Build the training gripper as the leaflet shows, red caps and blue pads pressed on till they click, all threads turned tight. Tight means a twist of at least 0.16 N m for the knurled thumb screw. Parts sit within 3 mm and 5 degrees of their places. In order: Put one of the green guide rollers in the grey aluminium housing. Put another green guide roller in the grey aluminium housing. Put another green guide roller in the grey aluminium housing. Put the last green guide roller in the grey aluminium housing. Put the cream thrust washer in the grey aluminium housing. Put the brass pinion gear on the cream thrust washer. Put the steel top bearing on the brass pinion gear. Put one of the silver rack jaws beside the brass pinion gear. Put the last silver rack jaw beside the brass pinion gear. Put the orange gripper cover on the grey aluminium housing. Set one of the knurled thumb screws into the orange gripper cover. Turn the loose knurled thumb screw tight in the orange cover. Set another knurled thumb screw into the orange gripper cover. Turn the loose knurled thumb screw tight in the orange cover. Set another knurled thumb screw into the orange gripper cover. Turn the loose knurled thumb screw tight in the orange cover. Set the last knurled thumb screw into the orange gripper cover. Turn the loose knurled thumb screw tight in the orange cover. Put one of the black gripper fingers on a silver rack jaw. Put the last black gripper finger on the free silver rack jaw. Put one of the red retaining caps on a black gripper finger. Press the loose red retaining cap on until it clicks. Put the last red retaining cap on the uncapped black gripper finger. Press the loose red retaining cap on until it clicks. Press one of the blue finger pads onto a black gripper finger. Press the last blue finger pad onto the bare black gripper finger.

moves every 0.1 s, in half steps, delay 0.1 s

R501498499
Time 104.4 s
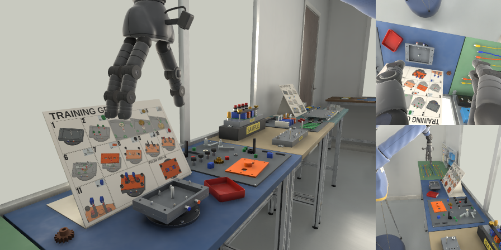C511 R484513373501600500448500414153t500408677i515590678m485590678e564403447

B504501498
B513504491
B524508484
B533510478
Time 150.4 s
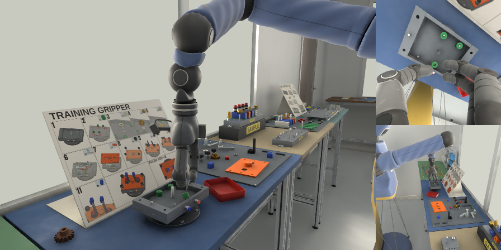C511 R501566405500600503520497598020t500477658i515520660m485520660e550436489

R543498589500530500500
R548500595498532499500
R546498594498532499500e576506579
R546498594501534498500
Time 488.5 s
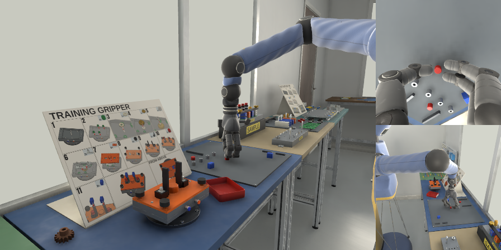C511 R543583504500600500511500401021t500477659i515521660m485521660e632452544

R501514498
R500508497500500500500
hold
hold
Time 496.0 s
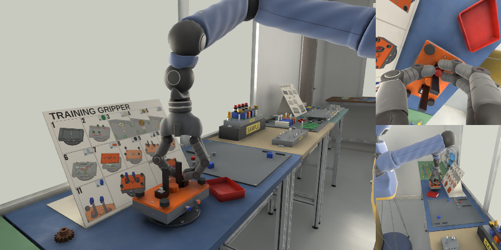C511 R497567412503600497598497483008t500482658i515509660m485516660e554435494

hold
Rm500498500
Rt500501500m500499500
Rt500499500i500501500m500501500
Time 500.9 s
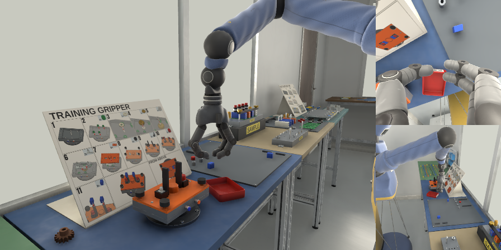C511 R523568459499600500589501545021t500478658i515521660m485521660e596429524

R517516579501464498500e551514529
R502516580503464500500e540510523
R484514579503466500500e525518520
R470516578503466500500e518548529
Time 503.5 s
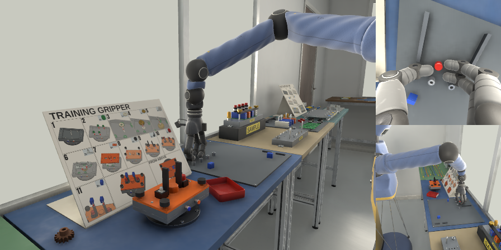C511 R508585504500600500540500592021t500478658i515521660m485521660e600447533

hold
Rt500504500i500496500m500496500
Ri500495500m500495500
Rt500504500i500495500
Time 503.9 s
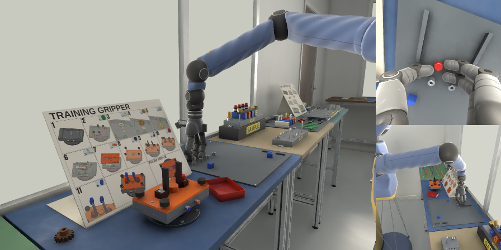C511 R508586504500600500540500592016t500481658i515518660m485518660e600447533

R500498497t500503500i500495500m500495500
Rt500498500i500499500m500495500
Ri500501500m500495500
Ri500501500m500495500
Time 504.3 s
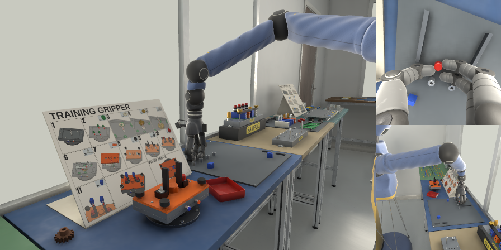C511 R508586504500600500540500592012t500480658i515516660m485513660e600447533

Rm500495500
Rm500495500
Rt500503500i500499500m500500499
Rt500504499i500497499m500500499
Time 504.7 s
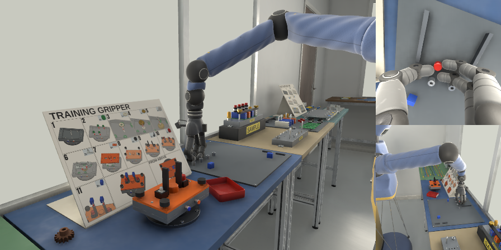C511 R508586504500600500540500592010t500480658i515517660m485508660e600447533

Rt500504499
hold
hold
Ri500497499
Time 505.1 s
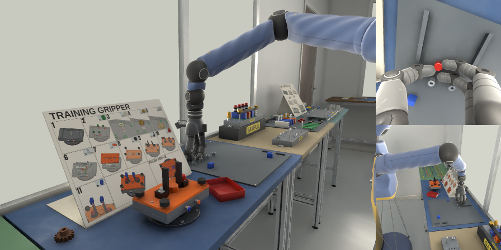C511 R508586504500600500540500592008t500482658i515516660m485509659e600447533

hold
hold
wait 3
R500490497
R500482497
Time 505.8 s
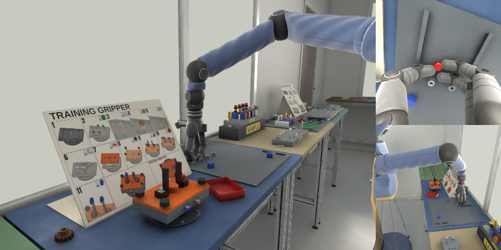C511 R508586504500600500540500592008t500482658i515516660m485509659e600447533

R501472498
R502464497
R505454491500504500500
R509448479500510500500
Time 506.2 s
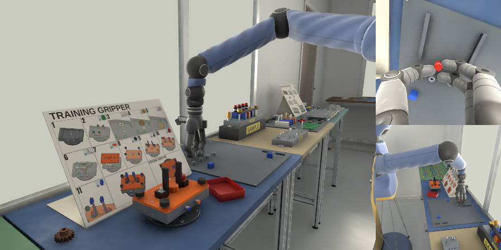C511 R508580504500600500541500591008t500482658i515516660m485509659e602443533

R521456456500522500500
R536468434500534500500e510490500
R545474416498544499500e512490501
R545474409498550499500
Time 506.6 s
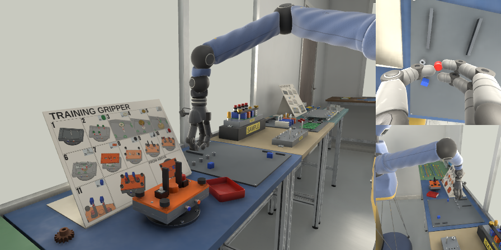C511 R514572494499600500558500582008t500482658i515516660m485509659e605440533

R537474407498552499500
R525474406500552497500
R508474405500552497500
R491474404498552499500e450492474
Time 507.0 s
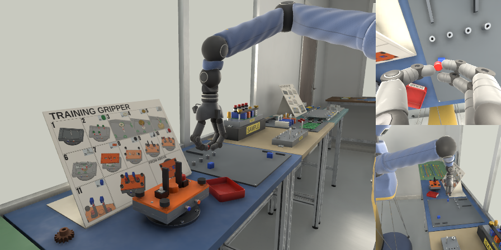C511 R521566474500600501585500553008t500482658i515516660m485509659e601438530

R476474403498552499500e439492468
R463474403498552499500e429494461
R455474405498552499500e426496455
R452474405498552499500e425498453
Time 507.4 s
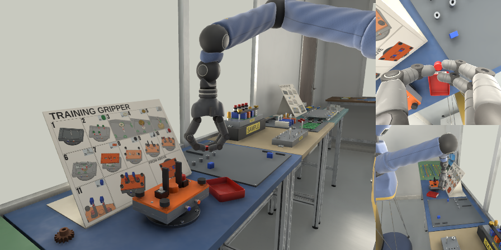C511 R515561454500600501599500517008t500482658i515516660m485509659e585435521

R452474405500552500500e427500451
R449474405499552502500e428500447
R451474404499552502500e432478435
R451474404500552500500e434460421
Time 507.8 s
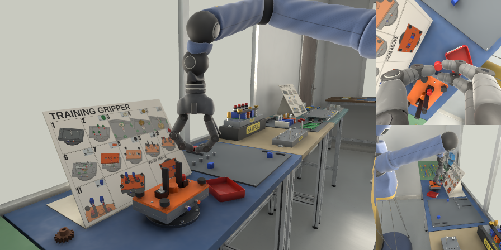C511 R504556434500600500597500477008t500482658i515516660m485509659e569433508

R451472404500552500500e436476425
R451472404499554502500e439498435
R451474406499552502500e442508440
R451476406499552502500e446486423
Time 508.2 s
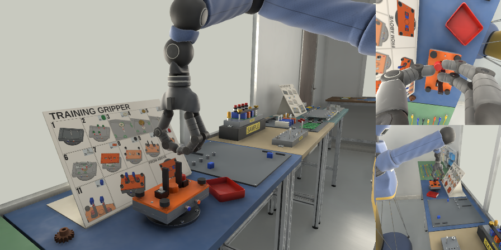C511 R493550413500600501581500441008t500482658i515516660m485509659e555429491

R453476408500550500500e453470413
R454478412500548500500e454484422
R464492429499538502500e462510448
R474506452499526502500
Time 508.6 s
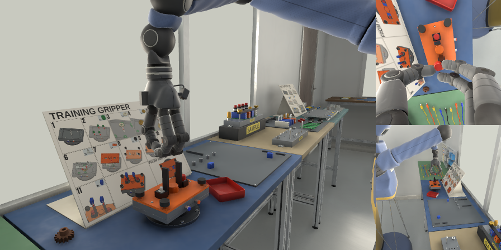C511 R483546395501600501555500416008t500482658i515516660m485509659e545426475

R485520471499516502500
R492528481499510502500
R497538488499506502500
R501546493
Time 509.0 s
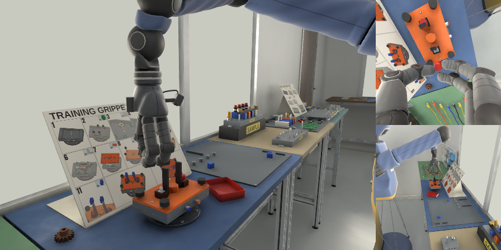C511 R479551389500600500544500410008t500482658i515516660m485509659e541431471

R501550496
R501546498
R501534498e490522500
R501522498e494512498
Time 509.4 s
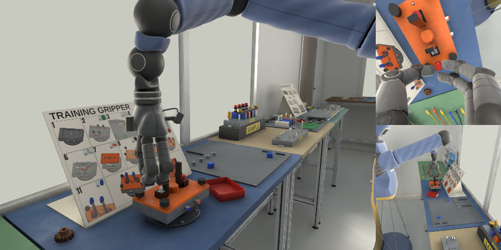C511 R479562389500600500544500410008t500482658i515516660m485509659e538438472

R501510498
R501504498
hold
hold
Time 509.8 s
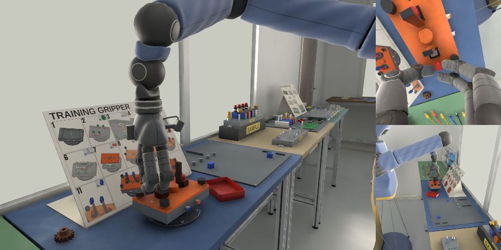C511 R479564389500600500544500410008t500482658i515516660m485509659e538438471

hold
R501500498
hold
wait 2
R508498506
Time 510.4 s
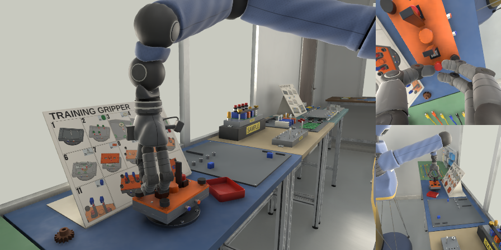C511 R479565389500600500544500410008t500482658i515516660m485509659e538438472

R515498514501502498500
R518498519
R517500521
R510504513498500499500
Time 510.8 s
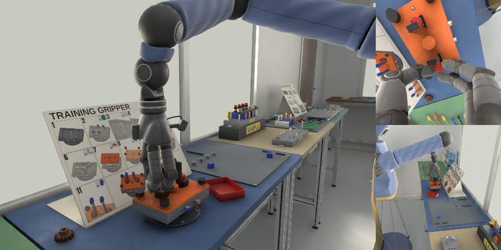C511 R483565393500600500543500410008t500482658i515516660m485509659e540438476

R505508504
R501510498
R501510496
R501506496
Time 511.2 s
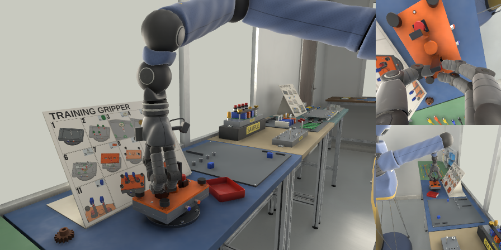C511 R483567394501600499543499410008t500482658i515516660m485509659e540440477

hold
hold
hold
Rt500501500i500499500
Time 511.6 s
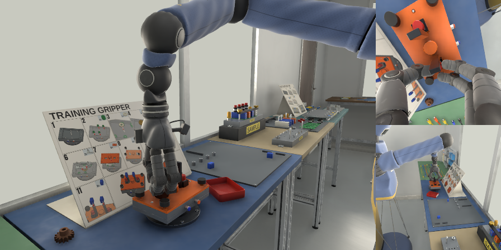C511 R483567393501600499543499410008t500482658i515516660m485509659e540440477

Rt500499500i500501500m500501500
Rt500498500i500502500m500503500
Rt500496500i500504500m500504500
Rt500495500i500505500m500505500
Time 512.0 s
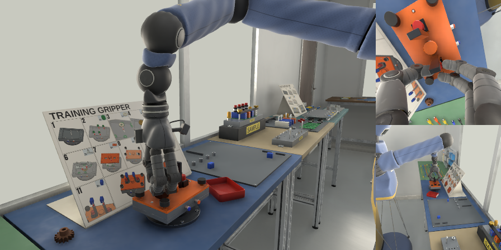C511 R483567393501600499543499410012t500480658i515518660m485511659e540440477

Rt500497500i500504500m500509501
Rt500499500i500501500m500508501
hold
hold
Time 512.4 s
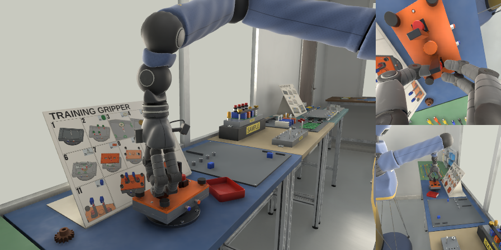C511 R483567393501600499543499410020t500477658i515521660m485519660e540440477

hold
R500490497m500501500
R500482497
R497478500
R494482505502500501500
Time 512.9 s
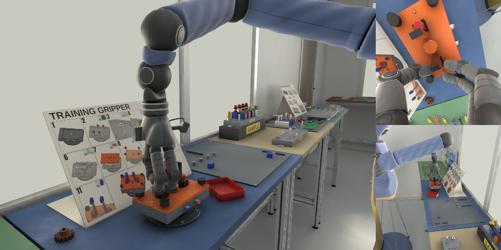C511 R483565393501600499543499410021t500478658i515520660m485520660e541439477

R485490509
R483498509
R488504506
R494508501
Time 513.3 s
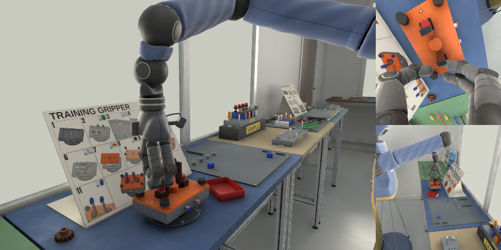C511 R480564396501600500543500410021t500478658i515520660m485521660e541439477

R500510497
R501512498
R501516498e495506496
R500518500e495506496
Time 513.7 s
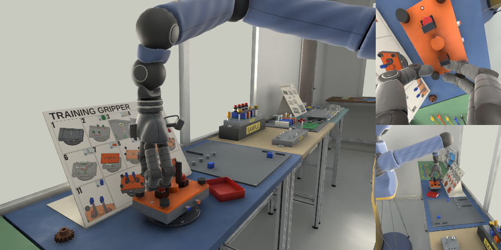C511 R480565396501600500543499410020t500478658i515519657m485521660e540439476

R500514500502500501500i500502504e496510499
Ri500503505
Ri500503506
Ri500503507
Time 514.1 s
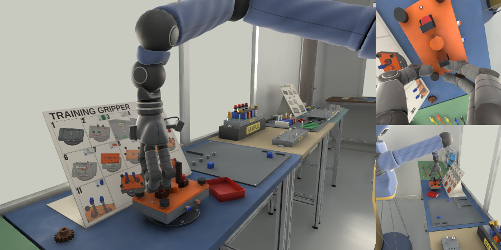C511 R480566396501600500543499410020t500478658i515519656m485521660e540439476

Ri500504507
R500506500i500504508
R500498500
R500494500i500505508
R501490498
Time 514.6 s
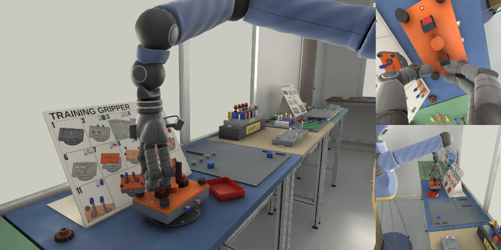C511 R479565396501600500543499410020t500478658i515520660m485521660e540438476

R502486497
R502480497
R502464497i500501498
R501450496i500498495
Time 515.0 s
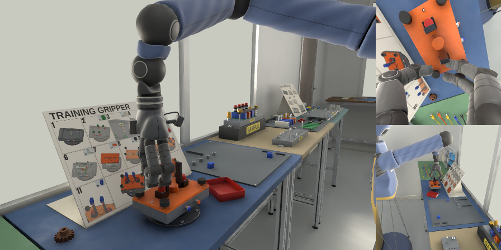C511 R480561396501600500543500410022t500478658i515524666m485521660e542436477

R501446496i500497495
R500450497
R498462499e509476495
R501480498
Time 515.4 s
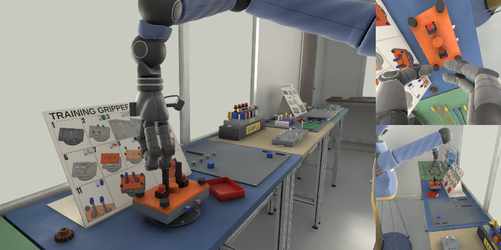C511 R479550396500600500543500410021t500478658i515521660m485521660e545429476

R501490498
R500496497
R500498497
hold
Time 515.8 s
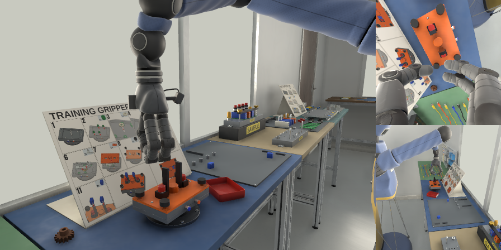C511 R479549396500600500543500410021t500478658i515521660m485521660e545428476

Rt500500501
Rt500492508i500508507m500508507
Rt500474518i500529518m500530519
Rt500447520i500548520m500548520
Rt500442511i500555511m500556511
Rt500459502i500539502
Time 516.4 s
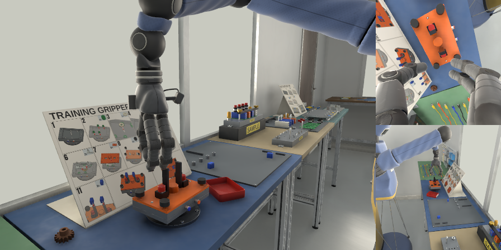C511 R479549396500600500543500410092t500442680i515556680m485556680e545428476

Rt500480497
Rt500491497i500512497m500512497
Ri500507498
Rt500502499i500499499m500498499
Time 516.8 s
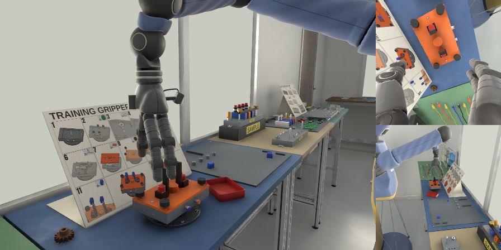C511 R479549396500600500543500410153t500410677i515587679m485587679e545428476

R501488498t500512500i500489500m500488500
R501478498t500513500
R506474502t500511500i500490500m500489500
R511476511500498500500t500507499i500490499m500489499
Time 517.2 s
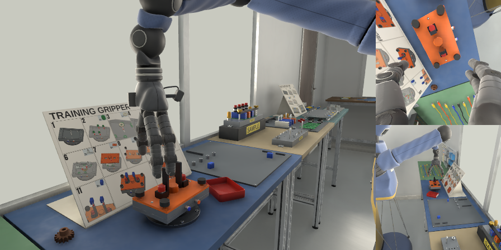C511 R480546396500600500543500410134t500421677i515578679m485577678e546426476

R526486532500496500500t500506500i500490500m500489500
R540498553500496500500t500505500i500490500m500488500
R553506572498494499500t500506500i500489500m500487500e549500568
R560508582498494499500t500507500i500489500m500488500e560500576
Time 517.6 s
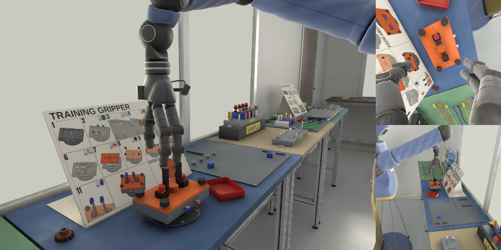C511 R486544405500600500546500411115t500428677i515566678m485564678e554425487

R562508586498494499500t500508500i500489500m500488500e566502579
R564508587501492498500t500508500i500489500m500488500
R561506585501492498500t500509500i500488500m500488500
R562508586500494497500t500509500i500488500m500488500
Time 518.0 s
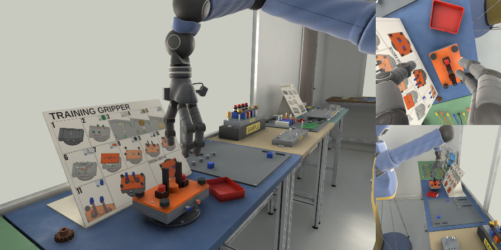C511 R500546425500600499551499414092t500437677i515553678m485550678e570425504

R562510586500494497500t500509500i500488500m500488500e579508568
R562508586501492498500t500509500i500488500m500488500e582506564
R561506585501492498500t500510500i500488500m500488500e583508559
R561508585500494497500t500511500i500487500m500488500e586512559
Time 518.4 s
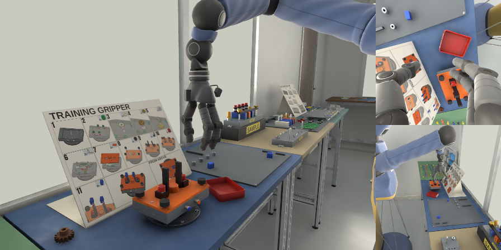C511 R513549444501600499555498417067t500448677i515539678m485536678e588427518

R562508586500494497500t500512500i500487500m500489500e588512556
R561508585501492498500t500512500i500494500m500495500e589514551
R554506577501494498500t500513500i500494500m500496500e583514544
R541506572501494498500t500513500e571514535
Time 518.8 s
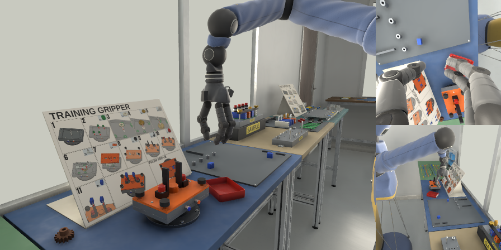C511 R527551463502600498560497420042t500462677i515527678m485525678e608429530

R507506563501494498500t500502499i500497499e540512521
R477508553501494498500t500503499i500495499m500496499e508514509
R461520541501496498500t500502500i500499500m500499500e485518503
R464534527t500506499i500498499m500498499e478524503
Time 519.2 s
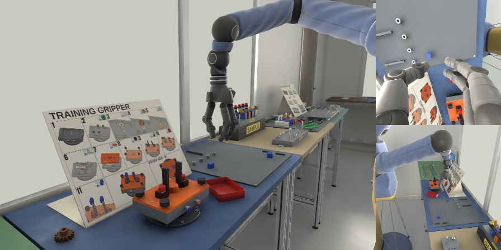C511 R527553477503600497563496422031t500469676i515523678m485522678e611432532

R477548513t500506499i500498499m500499499e478532506
R493560502502498501500t500503500i500501500m500502500e481540508
R501562498i500500501m500501500e484542511
R500556497t500501500i500499500m500499500e487538510
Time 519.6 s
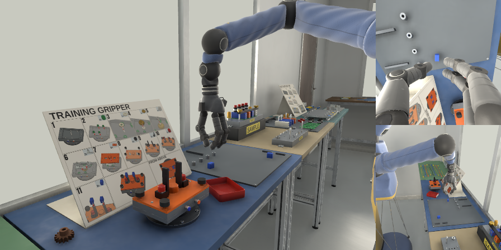C511 R523565480503600498564496423025t500475676i515522677m485522677e606439533

R500540497t500500501i500501501m500501501e492528507
R501526496
R500510497
Ri500501500
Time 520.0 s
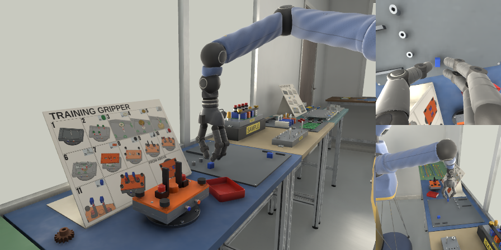C511 R523573480503600498564496423026t500475677i515523678m485523678e604443534

hold
R501498496
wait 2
R501498498
hold
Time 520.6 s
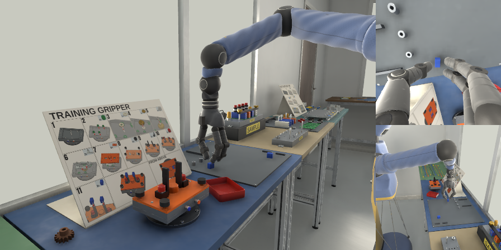C511 R523574480503600498564497423026t500475677i515523678m485523678e604443534

hold
hold
R500506497500498500500
R498514499500496500500
R498520499
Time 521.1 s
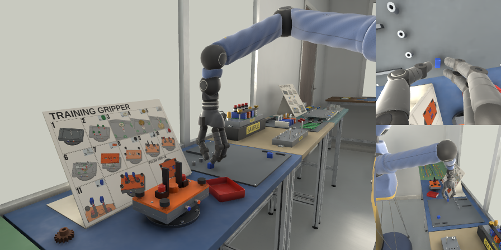C511 R522576480503600498565496424026t500475677i515523678m485523678e604444534

R500524497
R500520497
R500510497
R501502498
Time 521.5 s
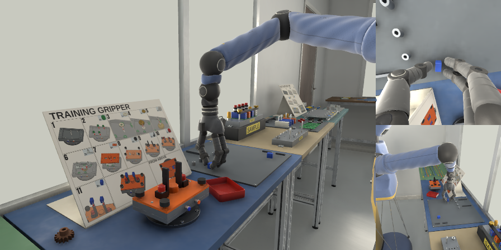C511 R522580480503600498565496424026t500475677i515523678m485523678e603447534

hold
hold
Rt500506500i500495500m500495500
R500498497
Rt500506500i500495500m500495500
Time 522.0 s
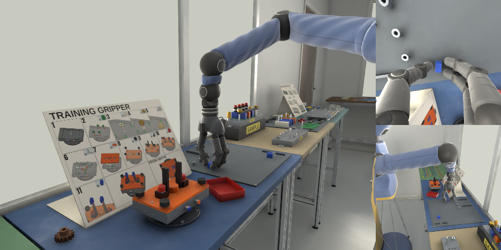C511 R522580480503600498565496424022t500477677i515521678m485521678e603448534

Rt500506500i500494500m500494500
Rt500506500i500495500m500495500
Rt500506500i500495500m500494500
Rt500503499i500498499m500498499
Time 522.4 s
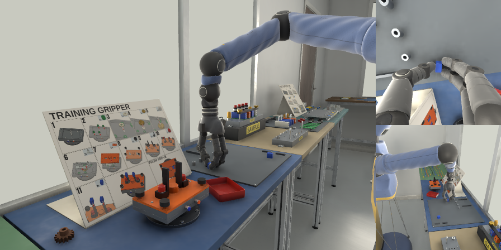C511 R522580480503600498565497424011t500483678i515516679m485516679e603448534

Rt500505497i500496498m500496498
Rt500508496i500494497m500494497
Rt500509496m500493497
Ri500494498
